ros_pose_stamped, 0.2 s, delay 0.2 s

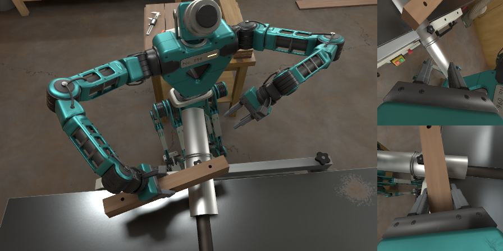R 475 -278 977, 1 56 -83, 100 -1 0, 51. L 367 6 1043, -14 -65 -74, -81 -35 46, 41. Camera 763 -307 1769, -50 19 -84, 38 93 -1
right_pose: {position: {x: 0.4753, y: -0.2779, z: 0.9765}, orientation: {x: -0.681, y: -0.672, z: -0.210, w: 0.204}}
right_gripper: {position: 0.0509}
left_pose: {position: {x: 0.3668, y: 0.0059, z: 1.0427}, orientation: {x: 0.815, y: -0.455, z: 0.104, w: 0.343}}
left_gripper: {position: 0.0409}

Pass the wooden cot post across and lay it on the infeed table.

right_pose: {position: {x: 0.4751, y: -0.3722, z: 0.9751}, orientation: {x: -0.723, y: -0.624, z: -0.226, w: 0.194}}
right_gripper: {position: 0.0410}
left_pose: {position: {x: 0.2966, y: 0.0127, z: 1.0097}, orientation: {x: 0.838, y: -0.402, z: -0.005, w: 0.369}}
left_gripper: {position: 0.0004}
